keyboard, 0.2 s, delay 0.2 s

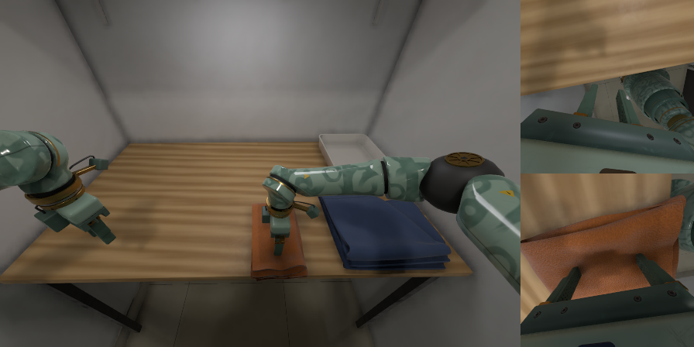R 48 505 315, -1 100 1, 1 1 -100, 100. L -353 372 233, 1 100 0, 91 -1 -40, 35. Base. Head 0 40. Camera 1311, 0 65 76, 100 0 0

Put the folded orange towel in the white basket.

R> a1 s4
